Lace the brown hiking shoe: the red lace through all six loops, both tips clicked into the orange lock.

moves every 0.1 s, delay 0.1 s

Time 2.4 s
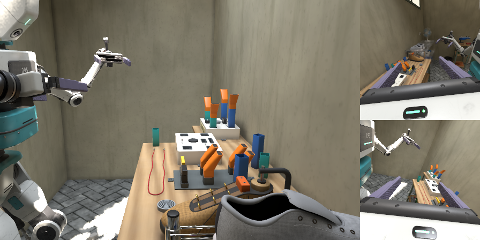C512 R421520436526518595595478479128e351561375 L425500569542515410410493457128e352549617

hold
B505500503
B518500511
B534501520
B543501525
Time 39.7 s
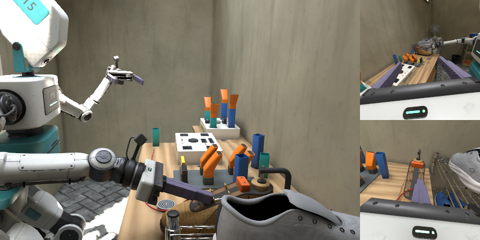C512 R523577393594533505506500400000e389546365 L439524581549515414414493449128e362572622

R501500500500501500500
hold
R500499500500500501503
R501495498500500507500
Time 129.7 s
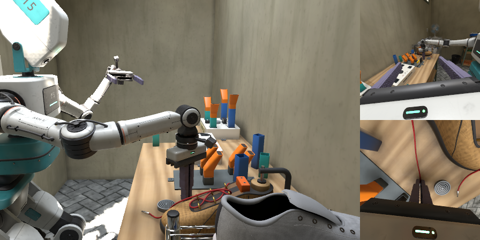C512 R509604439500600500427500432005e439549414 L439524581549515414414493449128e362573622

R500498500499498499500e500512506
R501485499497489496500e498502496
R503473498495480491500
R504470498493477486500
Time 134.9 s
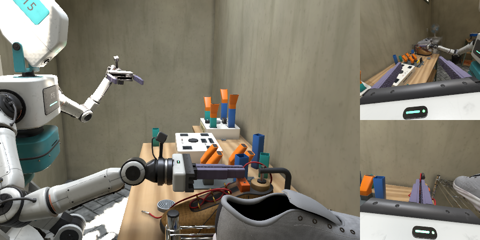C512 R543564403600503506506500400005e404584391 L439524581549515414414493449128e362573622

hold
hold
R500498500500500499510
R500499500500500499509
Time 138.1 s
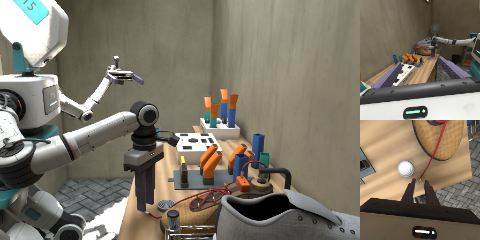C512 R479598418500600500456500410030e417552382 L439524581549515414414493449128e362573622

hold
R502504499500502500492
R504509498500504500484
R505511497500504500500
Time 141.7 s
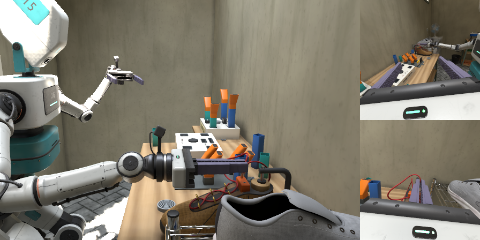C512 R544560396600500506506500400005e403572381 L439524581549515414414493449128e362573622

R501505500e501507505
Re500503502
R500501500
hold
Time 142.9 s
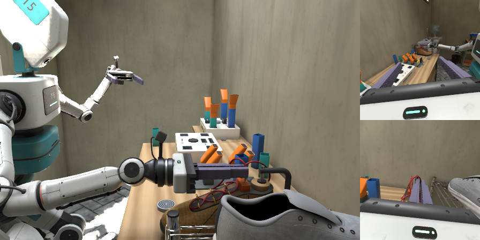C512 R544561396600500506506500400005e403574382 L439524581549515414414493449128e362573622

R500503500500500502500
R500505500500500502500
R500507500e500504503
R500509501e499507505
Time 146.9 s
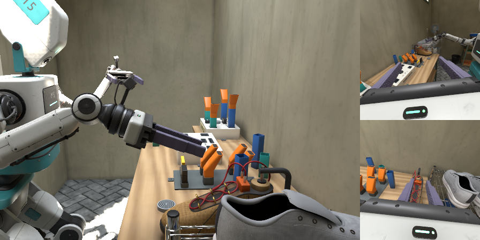C512 R514544395591540509511500401050e388547365 L439524581549515414414493449128e362573622

R481482500499496514500
R488488500500498509500
R495496500e495479500
Re500501500
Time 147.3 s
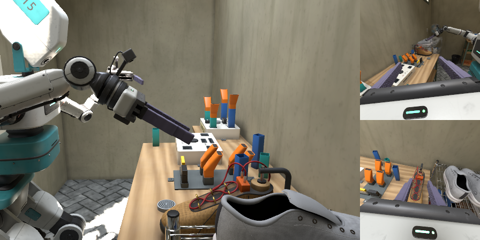C512 R509539395584553512514500401050e385527363 L439524581549515414414493449128e362573622

R501501500500499500500e501503500
Re500500500
hold
hold
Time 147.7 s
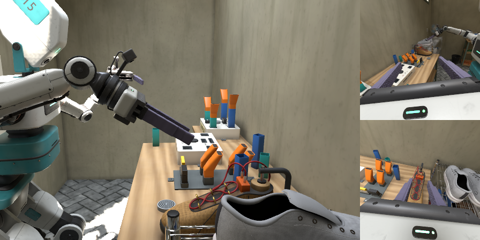C512 R509539395584553512515500401050e385528363 L439524581549515414414493449128e362573622

hold
hold
hold
hold
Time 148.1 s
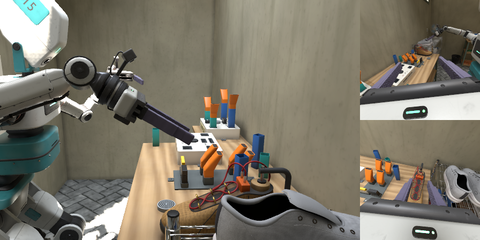C512 R509539395584553512515500401050e385528363 L439524581549515414414493449128e362573622

hold
hold
hold
hold
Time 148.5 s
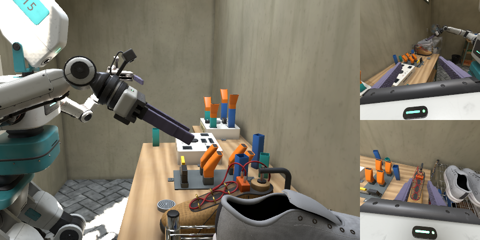C512 R509539395584553512515500401050e385528363 L439524581549515414414493449128e362573622

hold
hold
hold
hold
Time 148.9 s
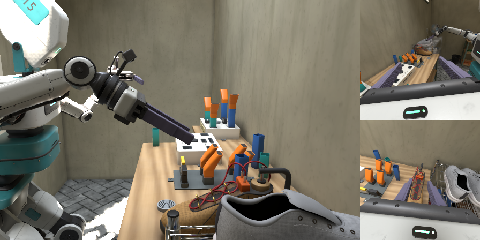C512 R509539395584553512515500401050e385528363 L439524581549515414414493449128e362573622

done
